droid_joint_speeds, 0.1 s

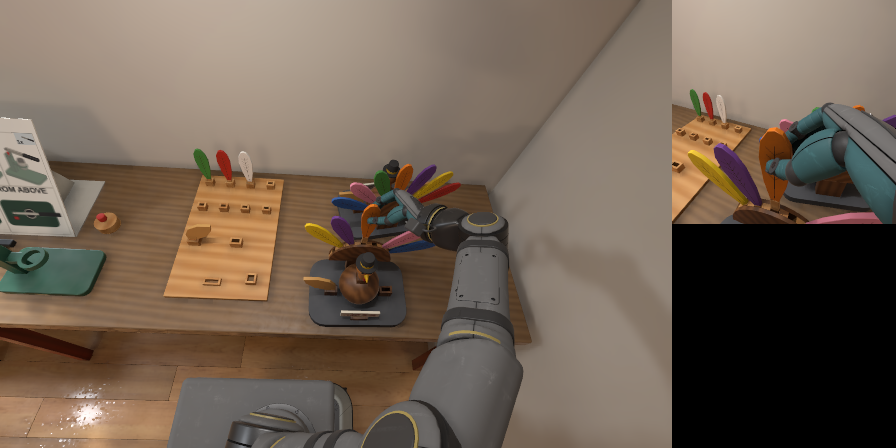R joints 98 30 64 99 33 59 -40, 446 -160 267, 4 68 -73, 100 -2 4, 2, tips 13 32 104, 18 47 105, 4 47 105. Torso joints 575. Base. Camera 108 -62 770, 53 -5 -85, 1 -100 6

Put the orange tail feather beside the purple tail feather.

[-0.01, 0.05, -0.01, 0.00, 0.01, -0.02, -0.03, 1.00, 0.000, 0.000, 0.000, 0.000, 0.000, 0.000, 0.000, 0.000, 0.000, 0.000, 0.000, 0.000, 0.00]
